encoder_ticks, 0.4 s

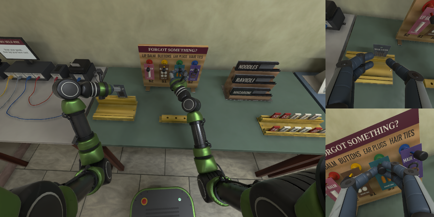R joints -9 8 108 52 -26 57, 717 -124 212, 99 -16 -2, -16 -95 -26, 7, tips 0 -11 143, 12 13 145, -12 13 146. L joints 14 18 126 55 -105 89, 603 229 204, 71 -7 -70, -9 -100 0, 27, tips 0 23 145, 12 -21 146, -12 -21 146. Torso joints 506. Base. Head -3 54. Camera 102 -2 703, 59 -3 -81, -5 -100 0
1946,2135,3281,2638,1749,2694,7,0,-11,143,12,13,145,-12,13,146,2206,2256,3484,2668,852,3056,27,0,23,145,12,-21,146,-12,-21,146,506,0,0,2048,2017,2660

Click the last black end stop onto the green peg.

1948,2133,3283,2644,1748,2687,0,0,16,127,12,-10,135,-12,-12,134,2206,2256,3482,2668,852,3055,27,0,22,145,12,-21,146,-12,-21,146,507,0,0,2048,2017,2660
